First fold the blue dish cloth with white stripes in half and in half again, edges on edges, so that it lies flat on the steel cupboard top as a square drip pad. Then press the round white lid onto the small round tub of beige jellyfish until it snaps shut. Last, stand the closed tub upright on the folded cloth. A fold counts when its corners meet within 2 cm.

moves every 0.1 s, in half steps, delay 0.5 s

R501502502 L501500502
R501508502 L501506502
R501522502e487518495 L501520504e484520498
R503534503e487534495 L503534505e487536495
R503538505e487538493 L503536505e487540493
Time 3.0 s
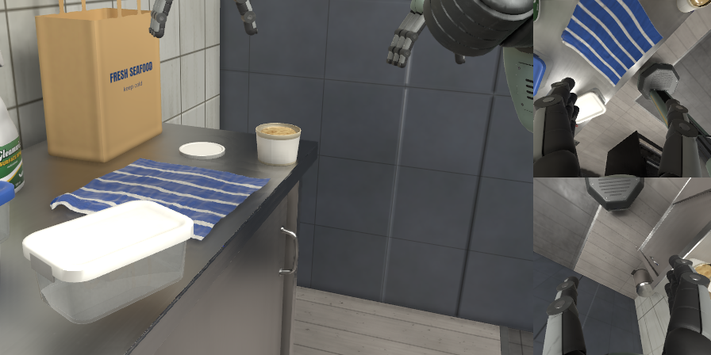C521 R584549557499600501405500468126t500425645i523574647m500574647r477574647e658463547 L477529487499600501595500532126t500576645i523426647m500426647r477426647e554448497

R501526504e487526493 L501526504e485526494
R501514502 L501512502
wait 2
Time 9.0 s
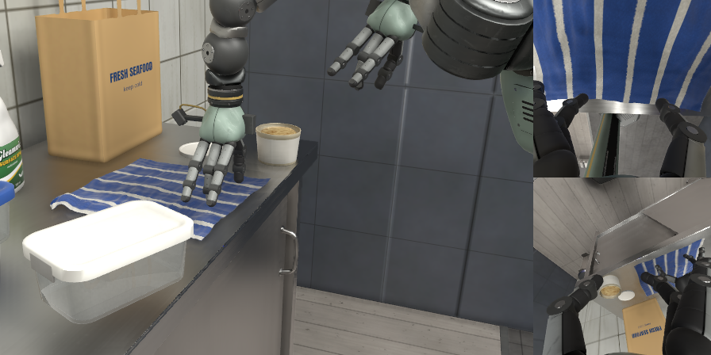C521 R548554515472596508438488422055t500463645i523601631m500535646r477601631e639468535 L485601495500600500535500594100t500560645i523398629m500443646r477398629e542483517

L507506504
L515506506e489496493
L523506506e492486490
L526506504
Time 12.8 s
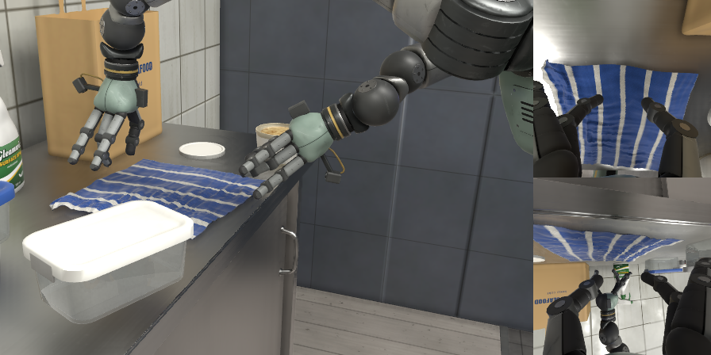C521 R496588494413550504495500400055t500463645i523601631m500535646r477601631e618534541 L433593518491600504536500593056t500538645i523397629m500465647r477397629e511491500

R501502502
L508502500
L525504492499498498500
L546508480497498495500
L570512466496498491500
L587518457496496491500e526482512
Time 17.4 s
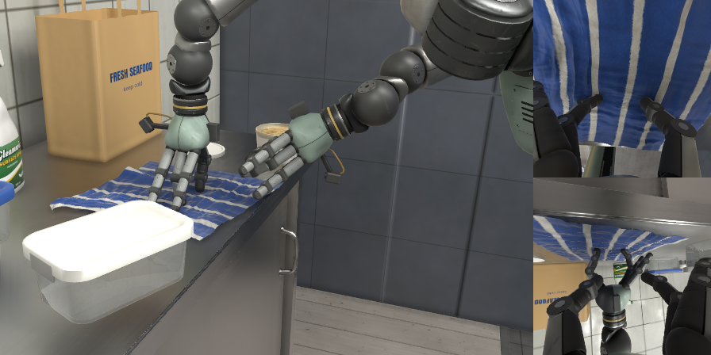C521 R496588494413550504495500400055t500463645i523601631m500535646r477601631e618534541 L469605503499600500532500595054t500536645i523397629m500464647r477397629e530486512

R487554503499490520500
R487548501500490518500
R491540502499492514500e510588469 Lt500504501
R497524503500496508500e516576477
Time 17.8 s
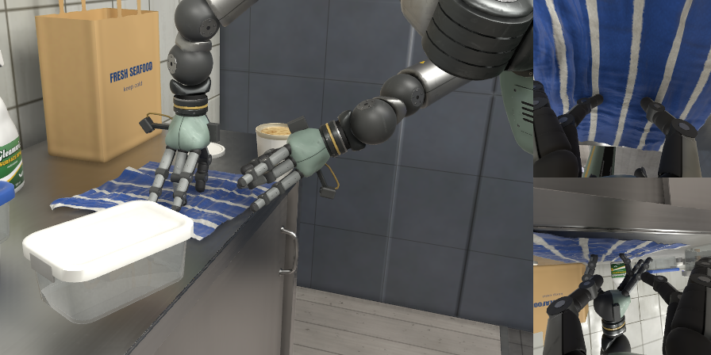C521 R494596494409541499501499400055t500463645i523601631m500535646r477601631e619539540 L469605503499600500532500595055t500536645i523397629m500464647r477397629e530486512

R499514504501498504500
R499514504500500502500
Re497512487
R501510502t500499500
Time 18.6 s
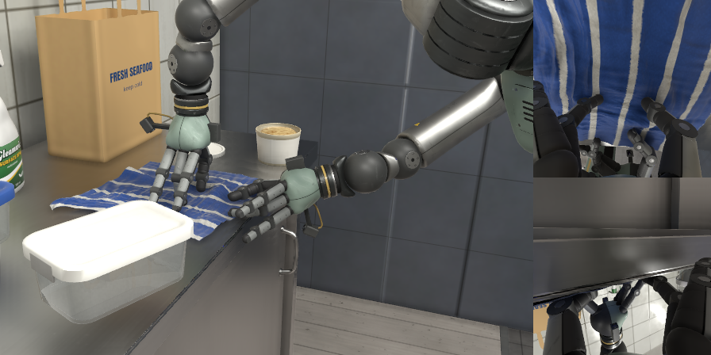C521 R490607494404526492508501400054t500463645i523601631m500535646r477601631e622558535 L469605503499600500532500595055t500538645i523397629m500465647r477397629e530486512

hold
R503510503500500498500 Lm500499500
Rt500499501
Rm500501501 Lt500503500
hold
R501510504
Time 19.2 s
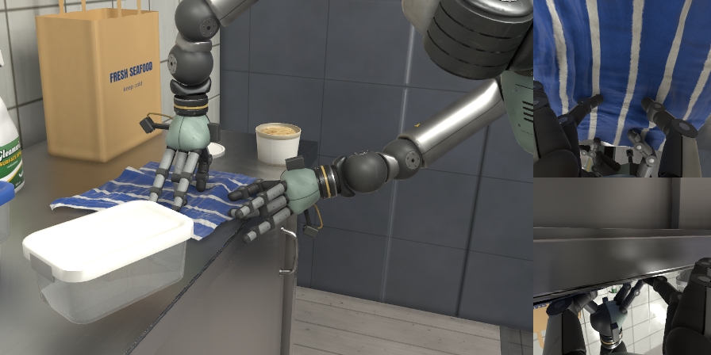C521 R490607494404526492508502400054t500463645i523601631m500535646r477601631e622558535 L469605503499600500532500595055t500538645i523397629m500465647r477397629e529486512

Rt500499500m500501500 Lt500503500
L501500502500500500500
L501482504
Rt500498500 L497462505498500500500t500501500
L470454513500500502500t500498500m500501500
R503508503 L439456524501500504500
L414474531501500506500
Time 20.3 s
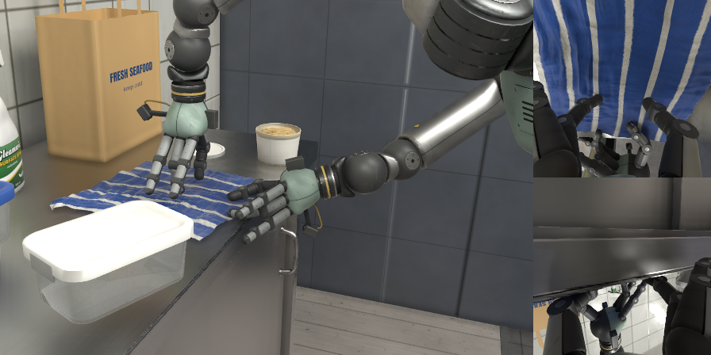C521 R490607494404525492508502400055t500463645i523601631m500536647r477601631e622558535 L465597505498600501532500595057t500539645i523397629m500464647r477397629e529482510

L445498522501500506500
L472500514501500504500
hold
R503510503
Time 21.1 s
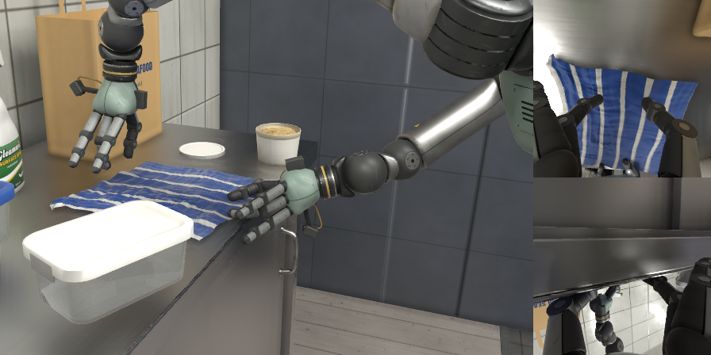C521 R490607494404526492508502400055t500463645i523601631m500536647r477601631e622558535 L433593516491600502531501595056t500538645i523397629m500465647r477397629e510491500

Rm500500499 L501504502
hold
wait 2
Rm500500501 L501512502
L498532501500498500500
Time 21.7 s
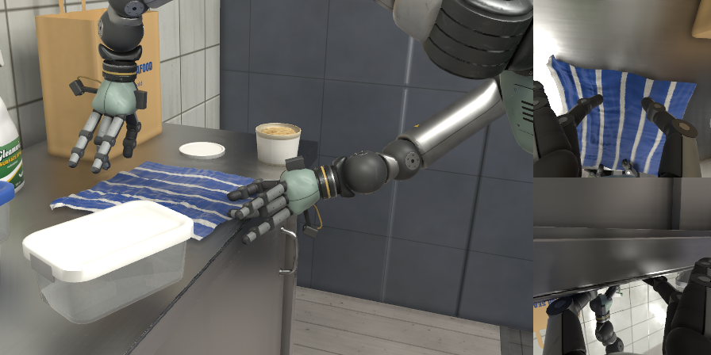C521 R490607494404525492508502400055t500463645i523601631m500536647r477601631e622558535 L433593516491600502531501595056t500538645i523397629m500465647r477397629e511491500

L493548502
L492554500502498500500
L494546501502498500500
L498526501
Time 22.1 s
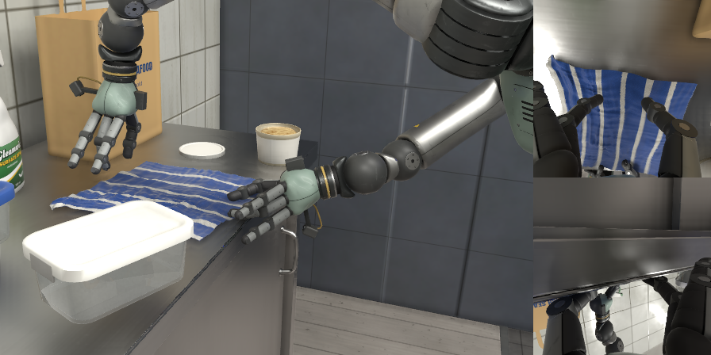C521 R490607494404526493508502400055t500463645i523601631m500536646r477601631e622558535 L433594516491600502531501595056t500538645i523397629m500465647r477397629e510492500

Rt500500501 L501514502
Rm500501500 L501512502
hold
R501512504
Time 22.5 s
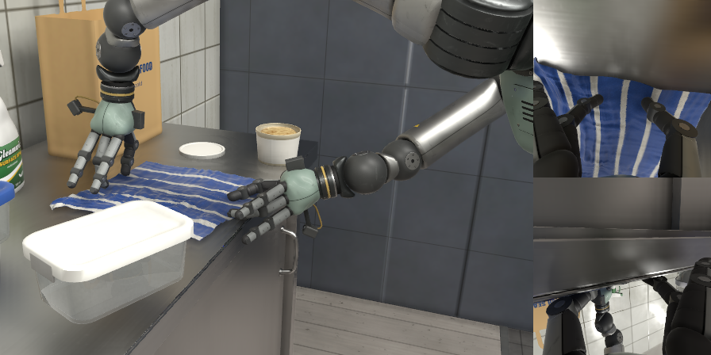C521 R490607494404526492508502400055t500462645i523601631m500535647r477601631e622558535 L431605515491600503530500596056t500538645i523397629m500465647r477397629e507499500

hold
Rt500500499
hold
Rt500504499i500502498m500497500r500502498 Lt500497500m500503500
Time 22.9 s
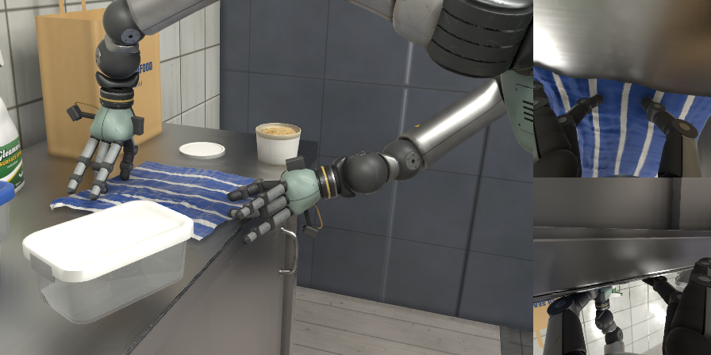C521 R490607494404525492508502400055t500463646i523601631m500536647r477601631e622558534 L431605515491599504530499596056t500537645i523397629m500464646r477397629e507499500

Rt500505500m500495500 Lt500495500m500505500
L502512500
R501514504t500505500m500495500 L500512498
Rt500505500m500495500 L501512494t500495500m500505500
Rt500505500m500495500 L499512494
Rt500505500m500495500 L499512494t500495500m500504500
Rt500505500m500495500 L499512494m500504500
Rt500505500m500495500 L499512494t500495500m500504501
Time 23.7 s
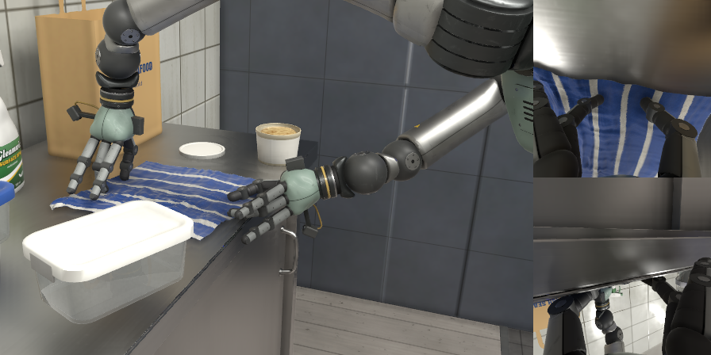C521 R490607494404525492508502400050t500465645i523600631m500533647r477600631e622558534 L431605516491599504530499595052t500536645i523397629m500466646r477397629e506499500

Rt500506500m500495500 L499512494m500504501
Rm500495500 L499512494t500495500m500504501
Rt500506500m500494500 L499512494t500495500m500504500
Rt500506500m500494500 L499512494t500495500m500504500
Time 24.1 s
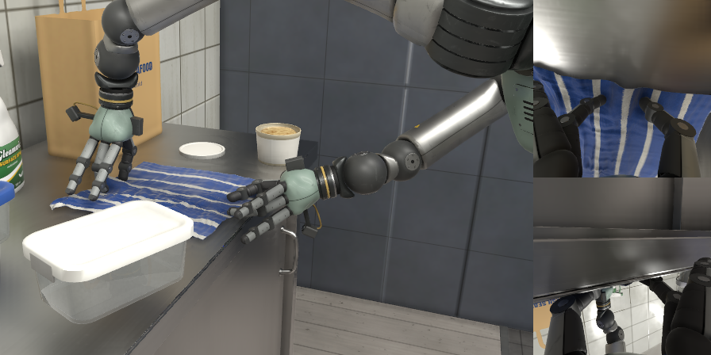C521 R490607494404525493508502400043t500468645i523600632m500528647r477600631e622558534 L431605515491599504530499595047t500534645i523397629m500470646r477397629e506499499

Rt500507500m500494500 L499512494t500495500m500504500
Rt500507499m500494499 L500512492t500495500m500504500
Rt500507499m500494499 L500512492t500495500m500504500
Rt500507499m500494500 L500512492t500495500m500504501
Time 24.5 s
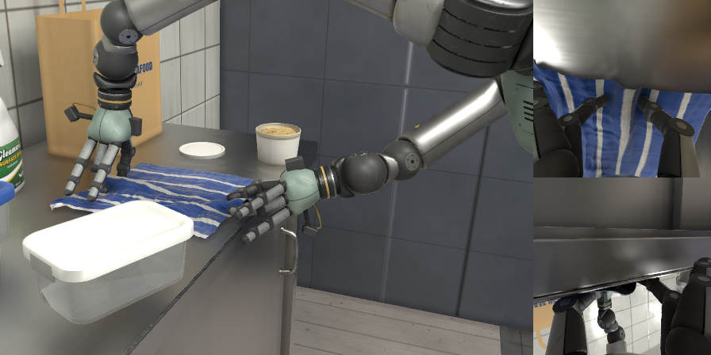C521 R490607494403525493508502400035t500471646i523600632m500524647r477600631e622558534 L430605514491599504530499595040t500532645i523397629m500475646r477397629e506499499

Rt500507499m500495500 L500512492t500495500m500504501
Rt500507499m500495500 L499512494t500495500m500504500
Rm500494500 L499512494t500495500m500504500
Rt500506500 L499512494t500495500m500504500
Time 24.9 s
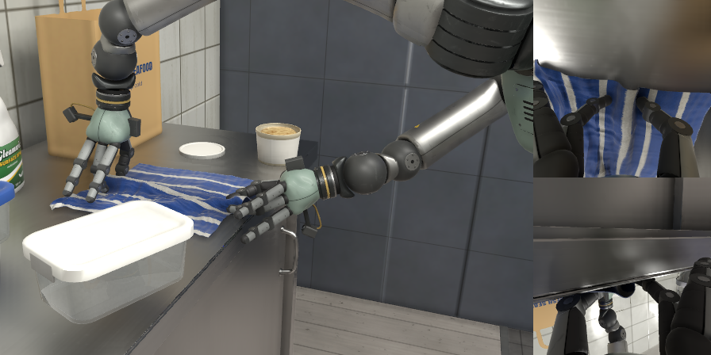C521 R490607494403525493508502400025t500475646i523600632m500518647r477600631e622558534 L430605513491599505530498595034t500530645i523397629m500479646r477397629e506499499

Rt500506500m500494500 L500512492m500504500
Rt500506499m500494499 L500512492t500495500m500504500
Rt500507499m500494499 L499512494t500495500m500504500
Rt500507499m500494499 L498512493t500495500m500504500
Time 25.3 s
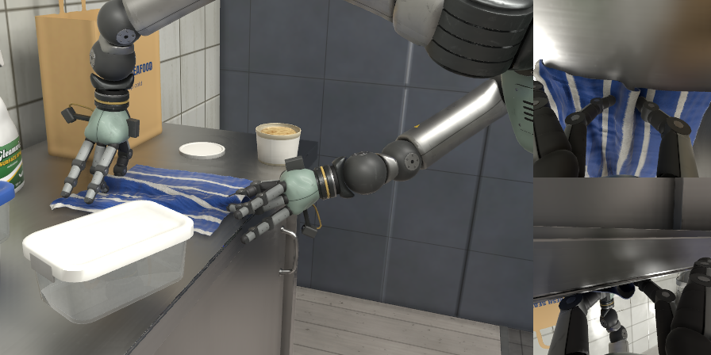C521 R490607494403525493508502400015t500480645i523600632m500512647r477600631e622558534 L430605511491599504530498595026t500527645i523397629m500484646r477397629e505499498

Rt500507499m500495500 L498512491t500495500m500504500
Rt500507498m500493497r500502498 L500514492t500495500m500504500
Rt500519491i500499500m500476485r500499500 Lt500495500m500504500
R502516500t500529484i500497503m500463472r500497503 Lt500495500m500504500
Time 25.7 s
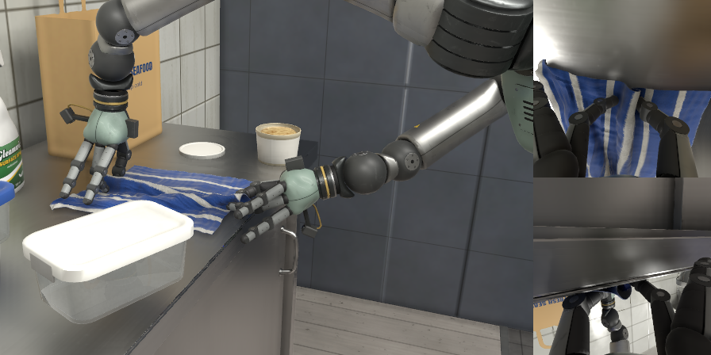C521 R490607494403525493508502400006t500483646i523600632m500506647r477600631e622558534 L429605510491599505530498595019t500525645i523397629m500488646r477397629e505499498

Rt500532481i500494504m500459466r500495504 Lt500495500m500504500
Ri500495504r500495504 Lt500495500m500504500
Ri500494504r500495504 Lt500495500m500504500
Ri500493504r500495503 Lt500495500
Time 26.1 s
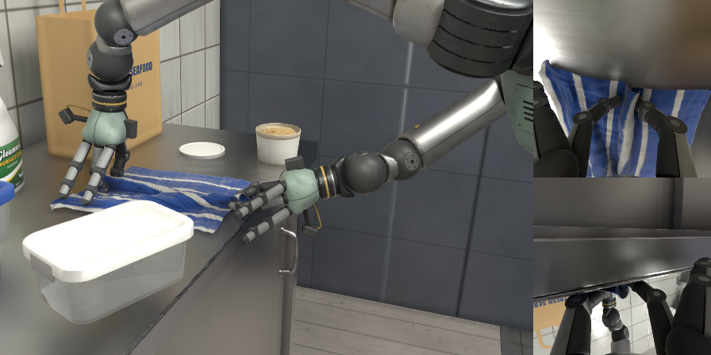C521 R490607494403525493508502400000t500485646i523600632m500503647r477600632e622558534 L429605510491599505530498595012t500523645i523397629m500493646r477397629e505499498

Ri500494504 L499514496t500495500
Ri500493504r500497502 Lt500495500
Rr500494503 Lt500495500
Ri500493504 Lt500495500
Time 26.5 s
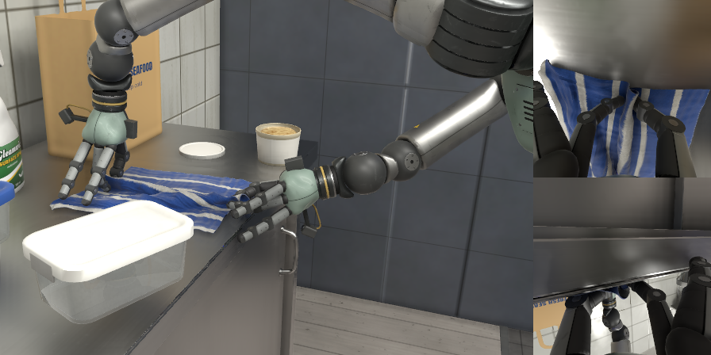C521 R490607494403525493508502400000t500486645i523594636m500503646r477594637e622558534 L429605510491599505530498595005t500520645i523397629m500497647r477397629e505499498

Lt500494500
Ri500493504r500495502
Rr500495502 Lt500494499
Rr500495502 Lt500496499
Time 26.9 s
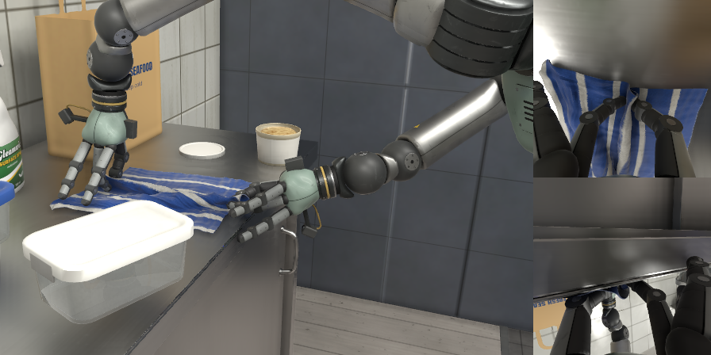C521 R490607494404525492509502400000t500486645i523591638m500503646r477589640e622558534 L429605509491599505530498595001t500517645i523397629m500499647r477397629e505499498

L499514496t500490496i500502502m500514493r500502502
Lt500479490i500505504m500530481r500505504
Lt500469482i500506505m500541466r500506505
Lt500468482i500506505m500542465r500506505
Li500506505r500506505
Lt500469482i500506505r500506505
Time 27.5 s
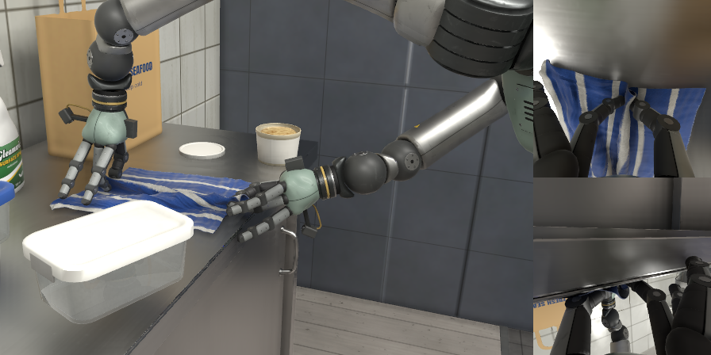C521 R490607494404525492509502400000t500486645i523591638m500503646r477578645e622558534 L429605510491599505530498595000t500516646i523397629m500498647r477397629e505499498

Li500507505r500507505
hold
R503508503 L500508498
R503488503501502494500e500500500 L500490498i500503502r500503502
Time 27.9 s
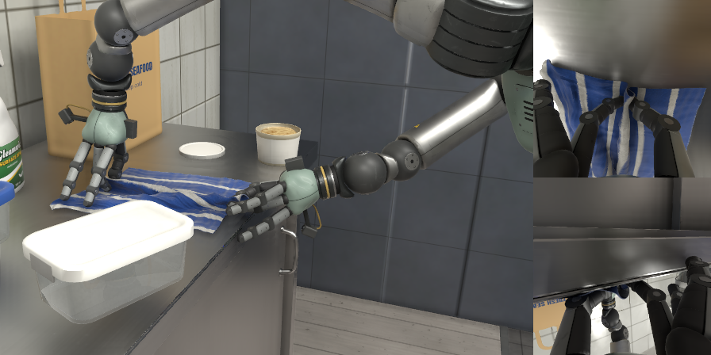C521 R490607494404525492509502400000t500486645i523591638m500503646r477578645e622558534 L429605509491599504530498595000t500515645i523404635m500498647r477404635e505499498

R501466504502502492500i500493504e505500505 L502470499496498501500i500504502r500504502
R503442505501502494500i500493504e506500508 L508450502i500503502r500503502
R510430511504504493500e503488511 L516440502498496500500i500502501r500502501
R521436513509502490500t500528484i500493504m500463471e501464521 L525444498498492500500i500503501r500503501
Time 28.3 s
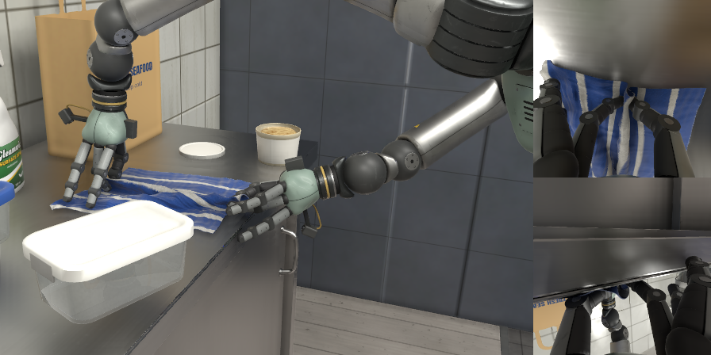C521 R490607494404525492509502400000t500486645i523590638m500503646r477578645e622558534 L429605509491599504530499595000t500515645i523411640m500498647r477411640e505499498

R532444520513502487500t500523488i500493503m500469479r500497502 L532454497499486498500i500502501r500502501
R544458529516500485500t500517492i500493503m500477487r500496502 L542464498499480496500i500503501r500503501
R555466536518498484500i500495502m500478487r500498501 L553468501501476496500i500503502r500503502
R564476540521496482500t500520490i500498501m500473483r500501500 L563472503501476496500
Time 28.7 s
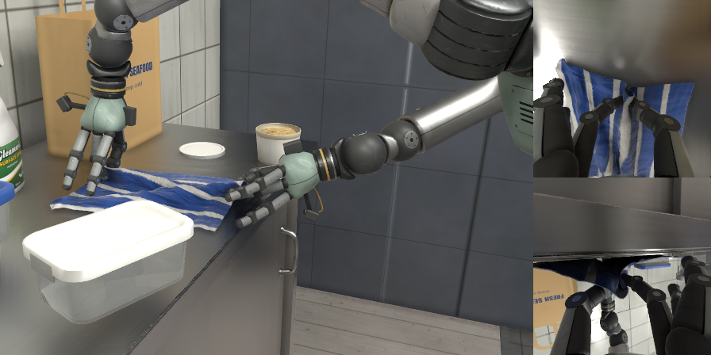C521 R490596494405531494508504400000t500486645i523584642m500503646r477578645e625557539 L430596508491600502528500596000t500515645i523414642m500498647r477414642e508492498

R570480544521496482500t500523488m500469479r500502499 L569474504501476494500i500503501r500503501
R570482544521496482500t500526486i500501500m500466475 L571478503501474494500i500500499r500500499
R568486543521494482500t500529484m500462471r500501499e514450520 L570482499499472494500i500500499r500500499
R563488544521492482500t500531481m500459466 L567486494500472492500i500502501r500502501
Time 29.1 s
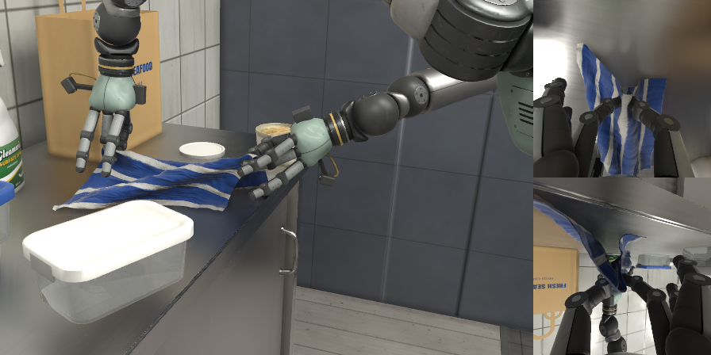C521 R498587499409542498510516402000t500486645i523577645m500503647r477575646e629547547 L436588505492600500513501599000t500515645i523418643m500498647r477418643e515483500

R563490546519492482500t500531481 L569486496498474491500
R565494547517492481500 L571488497498474491500i500502501r500502501e513476489
R564492549519492482500 L575488498498472491500e512476486
R564494549519490480500 L579490497496472491500e515478489
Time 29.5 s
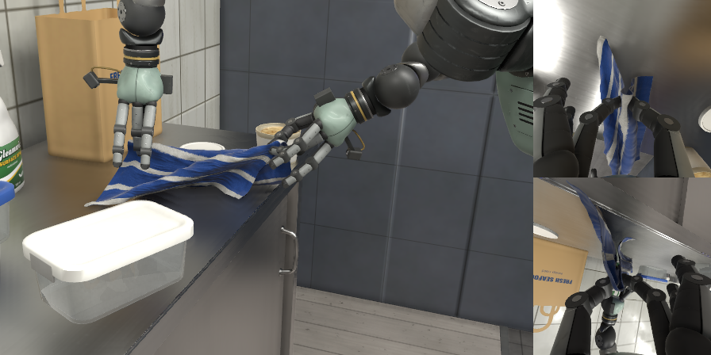C521 R511583508415553502516530406000t500486645i523577645m500503647r477577646e636537554 L450585504496600499493501600000t500515645i523420644m500498647r477420644e524476502

R563496546517490481500 L577492496496474491500
R560496548515490481500 L577492498496474491500
R557496547515488481500 L579492499494474490500m500542464
R555496544515488481500 L579492497494476490500
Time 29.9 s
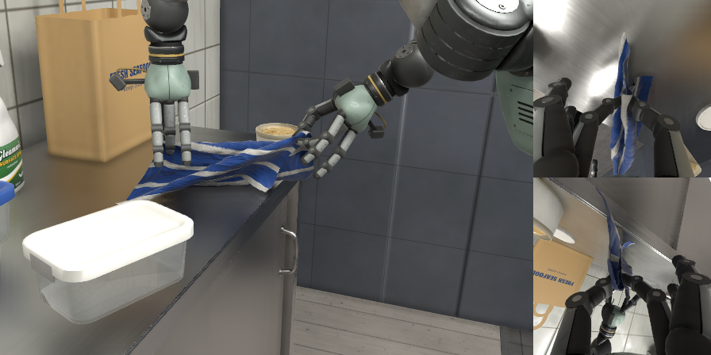C521 R522581517422563505527540412000t500487645i523577645m500503646r477577645e642528559 L463583502502600498472503596000t500515645i523422645m500498647r477422645e531470502

R554498542513488482500 L580492495494476490500
R552498541513488482500 L582492493494476490500
R551500537511486482500 L581494495494476490500
R547500534511486482500e501462496 L581492495494476492500e513482489
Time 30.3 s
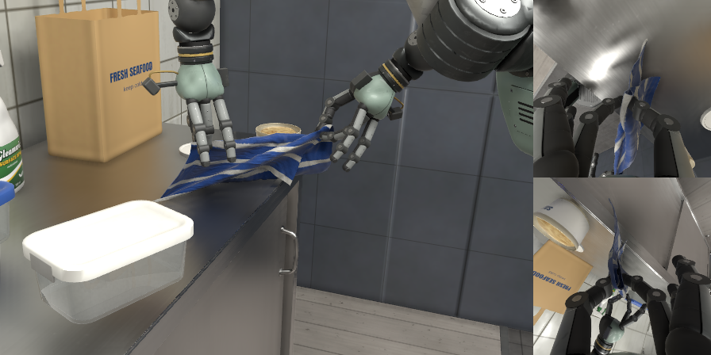C521 R533580526431572507540546421000t500487645i523577645m500503646r477577645e648520562 L478583500509599496454508588000t500515645i523422645m500498647r477422645e538465502

R545502534511486482500 L582494493492478492500m500541465e513482487
R543500533508486483500 L582494493492478492500e515486489
R544502531506486483500 L584494494492478490500
R542502529506486483500 L584492494492478492500
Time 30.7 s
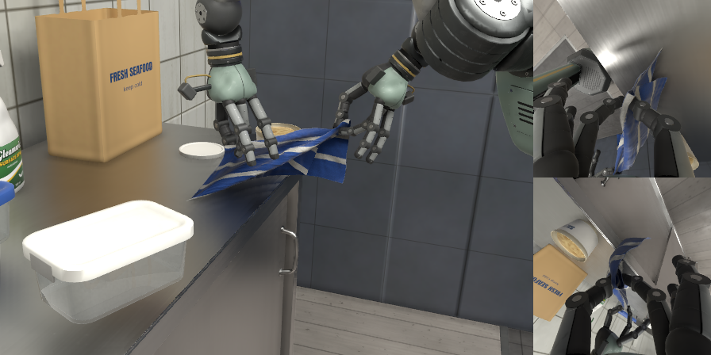C521 R542580534440579507554547430000t500487645i523577645m500503646r477577645e654514563 L493583499516599494439514578000t500516645i523422645m500499647r477422645e545462501

R540502528508486483500 L584494494492478492500t500466481
R537500525506484483500 L584494494492478492500m500538466
R537500525506484483500 L586494494490478491500
R536502523504484484500e486466488 L588494495490478491500
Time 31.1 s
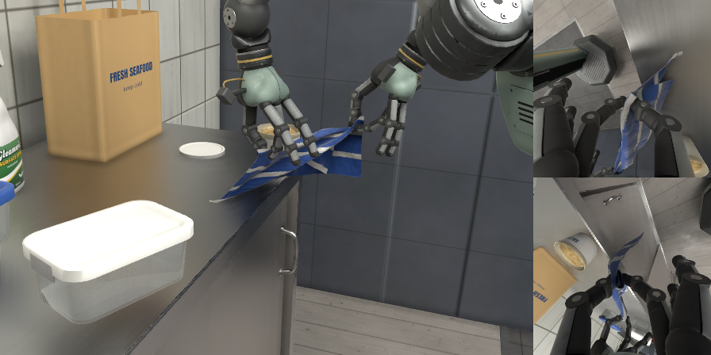C521 R550580540449586507567544440000t500487645i523577645m500503646r477577645e657508564 L508583497521597492427521565000t500518646i523422645m500502646r477422645e552458500

R534504523503486486500e488468489 L583494496492480492500
R530502520503488488500 L577492496492484492500
R529500515502490490500 L569490496492488492500t500460479m500531470
R522498512501496494500 L548490495496494493500
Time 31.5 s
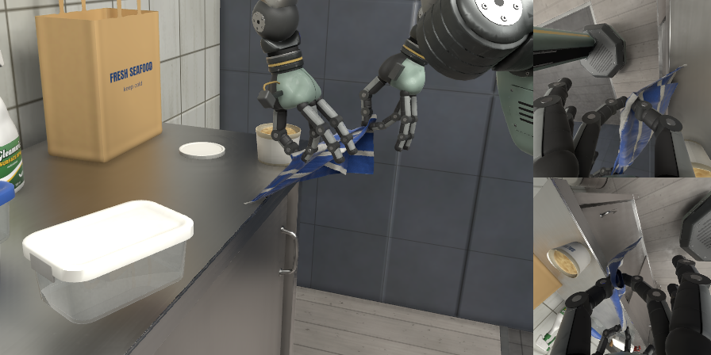C521 R557580544459591506578539451000t500487645i523577645m500503646r477577645e658503563 L523584496526596491418527551000t500519646i523422645m500503646r477422645e559456500

L532492497t500457478m500527475
Lm500521480
hold
hold
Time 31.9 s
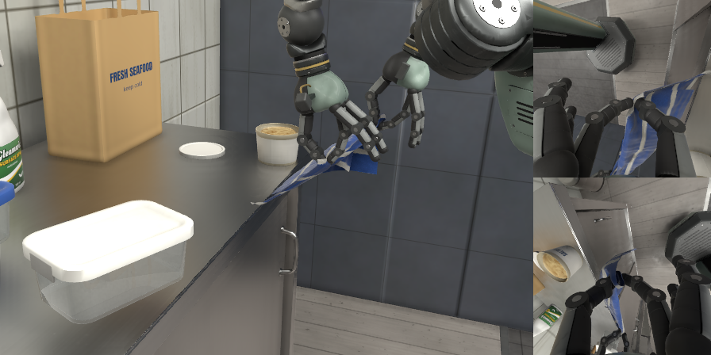C521 R562581547466594504586532460000t500487645i523577645m500503647r477577645e659499562 L534584495530595490413532538000t500526648i523422645m500512641r477422645e565455499

hold
hold
hold
hold
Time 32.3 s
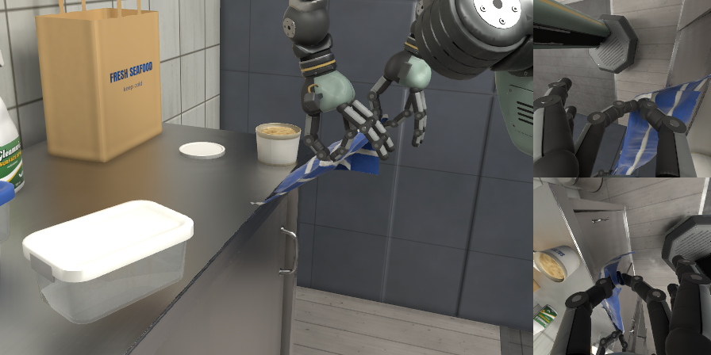C521 R562581547467594504586531461000t500487645i523577645m500503647r477577645e659498562 L535584495531595490413532538000t500528648i523422645m500516637r477422645e565455499

hold
hold
hold
hold
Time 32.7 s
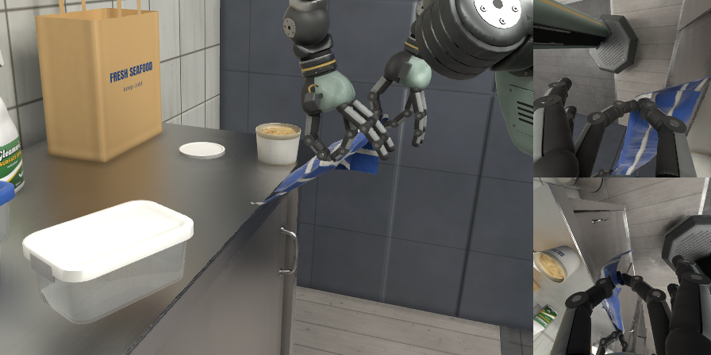C521 R562581547467594504586531461000t500487645i523577645m500503647r477577645e659498562 L535584495531595490413532538000t500528648i523422645m500516637r477422645e565455499

hold
hold
hold
hold
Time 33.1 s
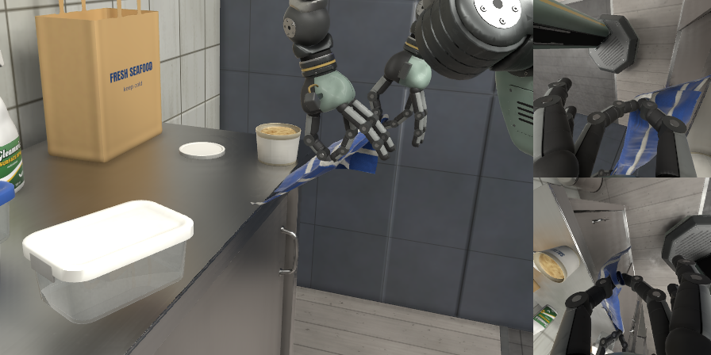C521 R562581547467594504586531461000t500487645i523577645m500503647r477577645e659498562 L535584495531595490413532538000t500528648i523422645m500516637r477422645e565455499

hold
hold
hold
hold
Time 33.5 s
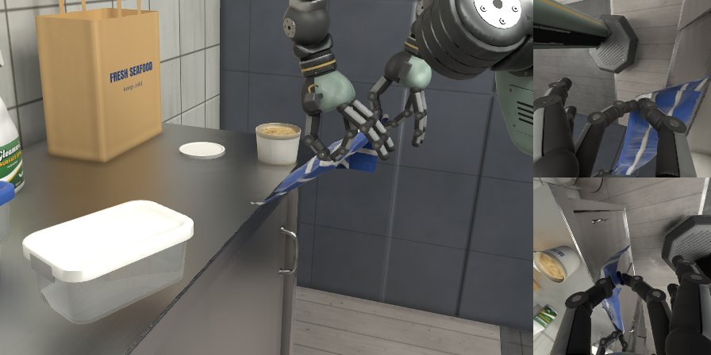C521 R562581547467594504586531461000t500487645i523577645m500503647r477577645e659498562 L535584495531595490413532538000t500528648i523422645m500516637r477422645e565455499

R518508509 L532500495496500493500e471502499
R527516507 L540508495495500488500
R535522507 L545514494495500486500
R539526508 L551518494495500486500e473528528
R543528508 L555520493494500484500m500520481e478538538
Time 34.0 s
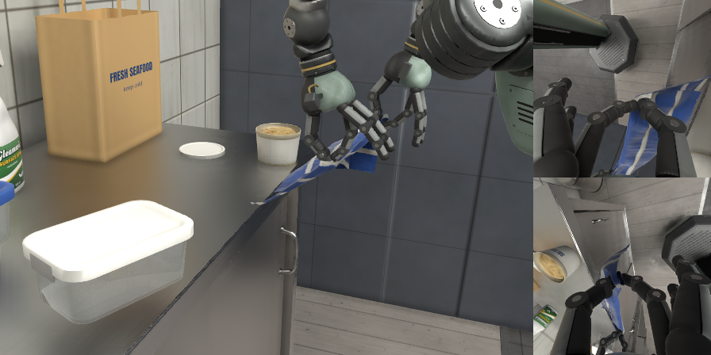C521 R562581547467594504586531461000t500487645i523577645m500503647r477577645e659498562 L535584495531595490413532538000t500528648i523422645m500516637r477422645e565455499

R540528506 L547522495495498486500e471538534
R525528500t500526486i500499500m500464474r500499501 L525526500497498489500m500523482e466536529
R510524500t500521490i500496501m500471482r500496502 L510524502496500491500m500523482e473532524
R502514500t500516493i500497501m500478487r500497501 L501516502498500493500e480520514
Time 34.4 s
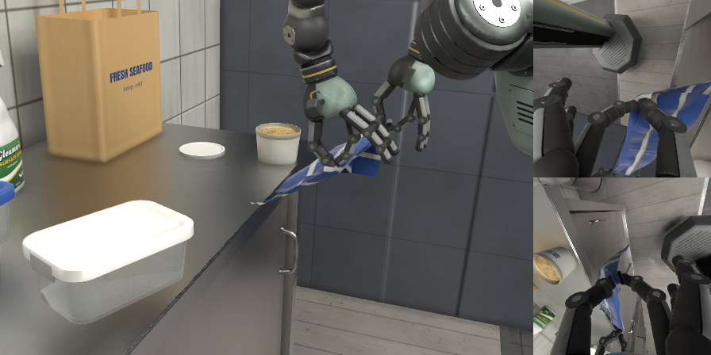C521 R566584546467594504586532461000t500487645i523577645m500503647r477577645e662501564 L539587495536593488415538537000t500529648i523422645m500516637r477422645e561458502

R501504502i500500501r500499500 Le485508503
Ri500502499r500502499
hold
Rr500502499 L503500503
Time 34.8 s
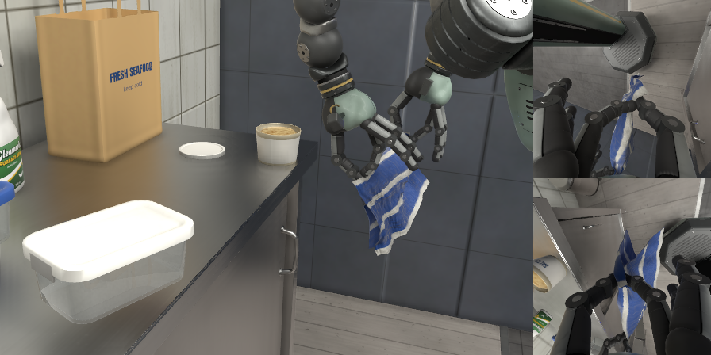C521 R574590547467594505586532460000t500487645i523576646m500503647r477577645e666504565 L549592494544589486419546536000t500526648i523422645m500513637r477422645e559465508

R503502505i500502499
hold
Rr500501500
hold
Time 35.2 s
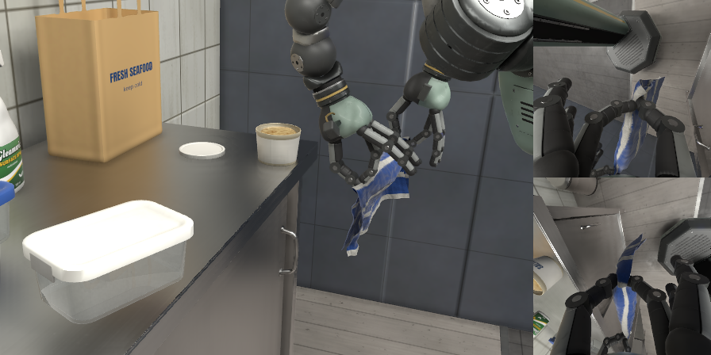C521 R573591547468595505586531460000t500487645i523576646m500503647r477575646e666504565 L548593494546588485420548535000t500526648i523422645m500513637r477422645e558465508

hold
hold
hold
hold
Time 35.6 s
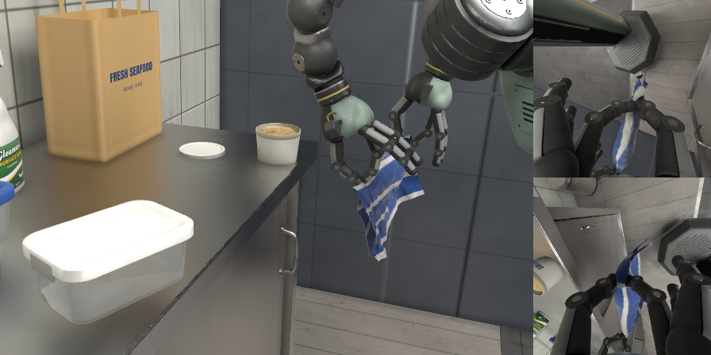C521 R574591547468595505586531460000t500487645i523577645m500503647r477577645e666504565 L548593494546587485420548535000t500526648i523422645m500513637r477422645e558465509

hold
hold
hold
hold
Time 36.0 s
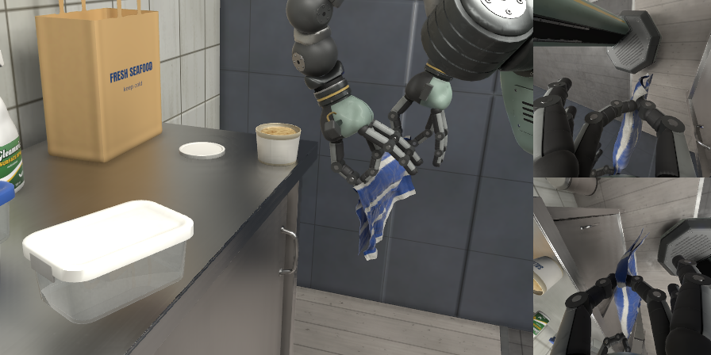C521 R574591547468594505586531460000t500487645i523577645m500503647r477578645e666504565 L549593494546588485420548535000t500526648i523422645m500513637r477422645e558465508

hold
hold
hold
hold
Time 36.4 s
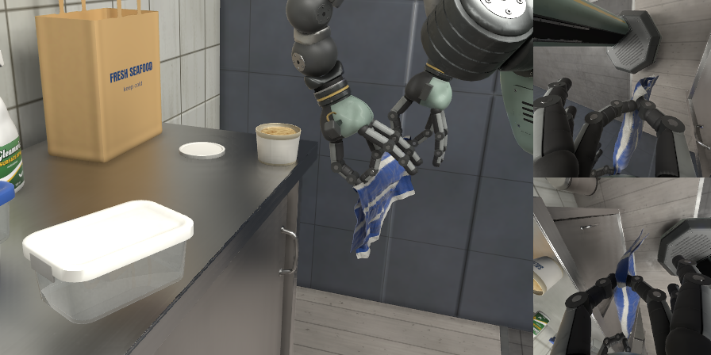C521 R574591547468595505586531460000t500487645i523577645m500503647r477578645e666504565 L548593494546588485420548535000t500526648i523422645m500513637r477422645e558465508

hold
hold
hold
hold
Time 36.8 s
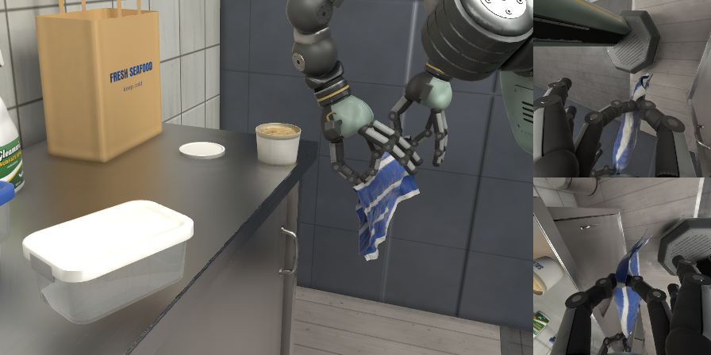C521 R574591547468595505586531460000t500487645i523577645m500503647r477578645e666504565 L548593494546588485420548535000t500526648i523422645m500513637r477422645e558465508

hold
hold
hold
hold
